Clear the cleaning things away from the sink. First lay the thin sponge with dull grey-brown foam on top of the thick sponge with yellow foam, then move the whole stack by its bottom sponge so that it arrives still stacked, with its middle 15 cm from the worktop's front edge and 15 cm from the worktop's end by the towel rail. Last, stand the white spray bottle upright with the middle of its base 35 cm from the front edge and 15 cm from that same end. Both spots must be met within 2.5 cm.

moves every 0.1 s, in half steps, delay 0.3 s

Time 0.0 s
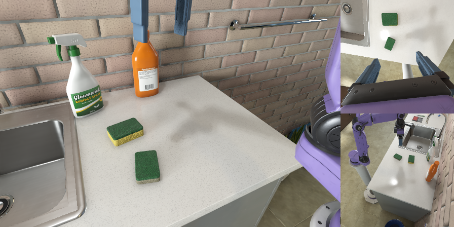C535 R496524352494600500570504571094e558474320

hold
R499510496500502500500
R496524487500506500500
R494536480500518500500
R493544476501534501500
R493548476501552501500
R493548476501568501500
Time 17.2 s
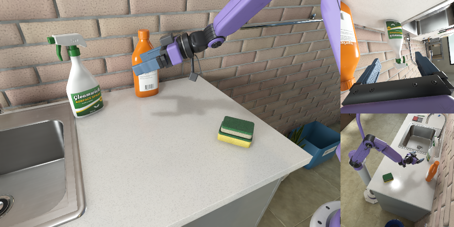C535 R470552395406534506494500400090e555492352

R439498512499498510500
R465502507
R486504503501500501500
hold
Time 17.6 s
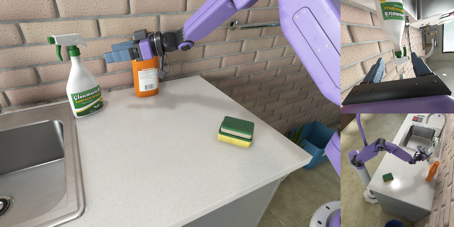C535 R451548400402519501499500400060e544501357

hold
hold
R482504499
R463506497500498500500
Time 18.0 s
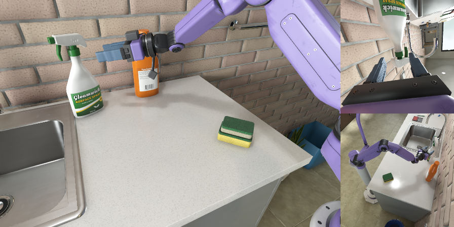C535 R448548400402517501500500400060e542502358

R445508496500496500500
R434510495500496500500
R431510495
R439510498
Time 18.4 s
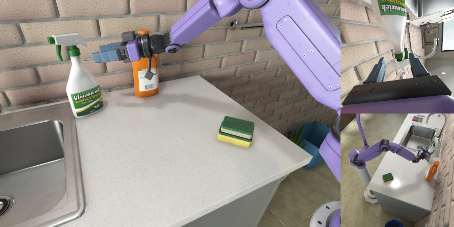C535 R442549400402517500500500400060e537505359

R452508500
R467506501500500500460
R483502500500500500460
R493500501500502500460
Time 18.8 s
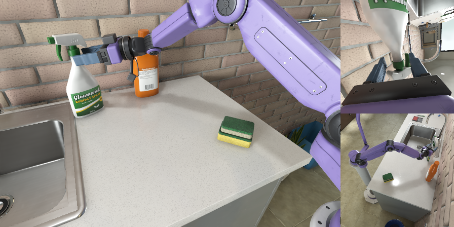C535 R428552399402517498502500400060e528512359

hold
R499500499500500500460
R501502499500500500468
hold
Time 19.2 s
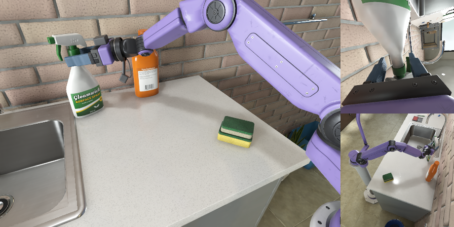C535 R425552399402517499502500400040e526513359

hold
hold
hold
R501490501
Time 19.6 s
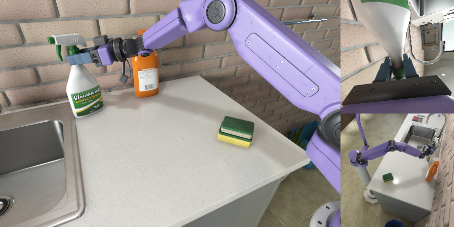C535 R425552399402517499502501400032e526513359

R501476501
R510462501
R517456500
R523468503
R520480503500498503500
R513490501
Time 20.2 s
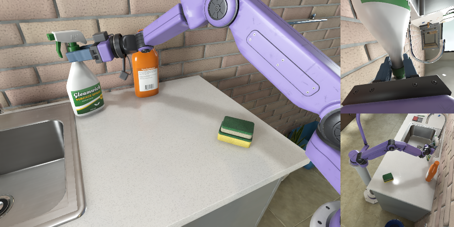C535 R426548399402519499501500400032e528509358

hold
hold
hold
R514496500
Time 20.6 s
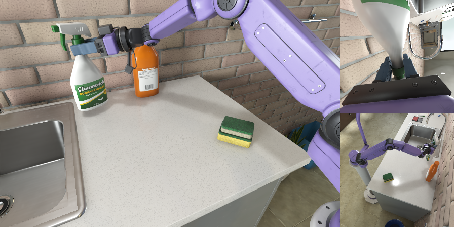C535 R430545400402518498502500400032e531507358

R531496500
R552494502
R568492497
R585494500
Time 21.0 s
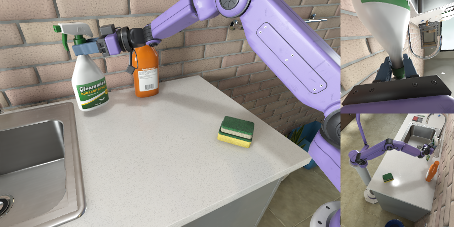C535 R433545400402518498502500400032e533506358

R595496499500502503500
R600496502
R602496503
R602496506500500500500
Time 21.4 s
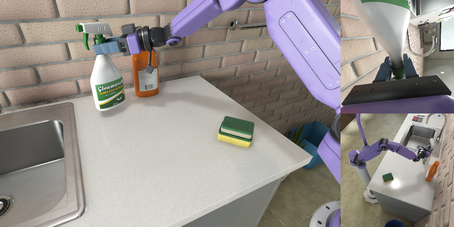C535 R451544399402517499501500400032e545499357

R600496505
R600496508501502501500e568486495
R602496512
R602498515
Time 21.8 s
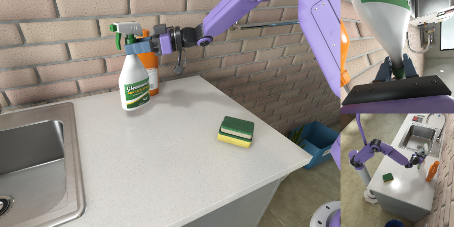C535 R473544400402518499500499400032e559493356

R599498517
R599500523500502500500
R599500526e547492510
R597500527500502503500e542494514
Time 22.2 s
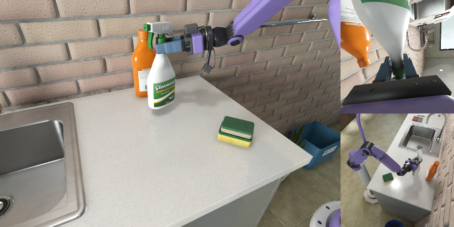C535 R495544403402518500499500400032e573491355

R592502527500502503500e541502516
R580510524e535508519
R564518519
R538524510
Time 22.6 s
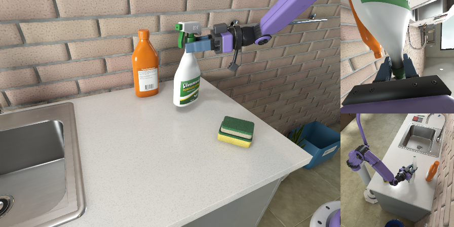C535 R517544409402518502498500400032e583490357

R520526506
R504522501
R501518501500500500528
hold
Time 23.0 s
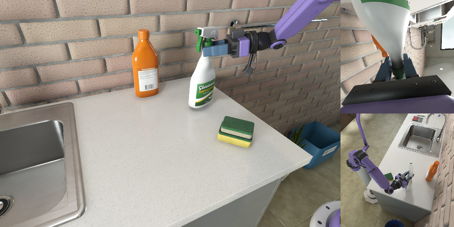C535 R526550411402517502498500400032e587493361

R500502500
hold
hold
hold
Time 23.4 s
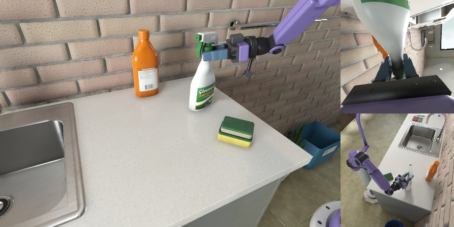C535 R526552412402517502498500400040e587494363

hold
hold
hold
R514500500
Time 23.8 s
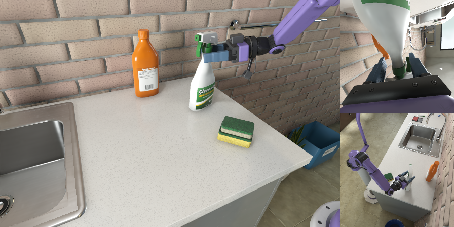C535 R526552412402517502498500400060e587495363

R531500500
R547498499e521494499
R557496497
R566490493
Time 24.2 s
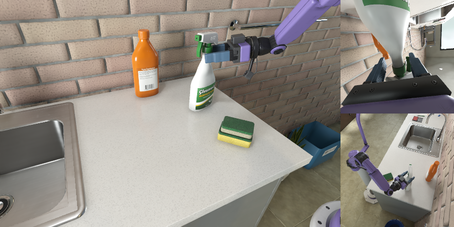C535 R530552412402517502498500400060e589495363

R574482489
R567474476e531478475
R552472468e519472470
R535476470500500500500e510478473
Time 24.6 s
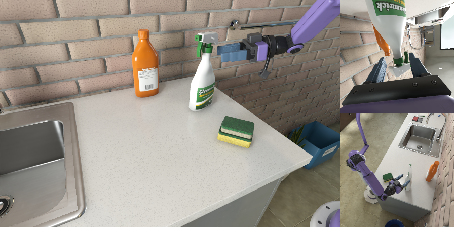C535 R544550410402517502498500400060e597493360

R524482479
hold
R503498497
hold
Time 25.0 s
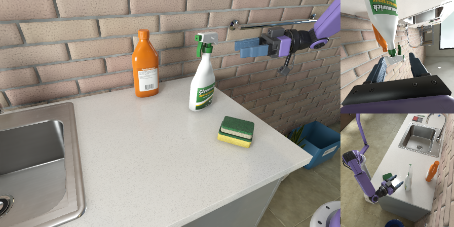C535 R553545404402517503497500400060e600488355

hold
hold
hold
hold
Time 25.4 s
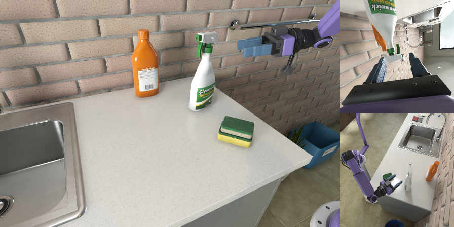C535 R553544404402517503497500400060e600488354

hold
hold
hold
hold
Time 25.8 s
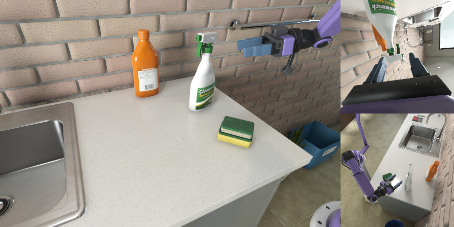C535 R553544404402517503497500400060e600488354

done
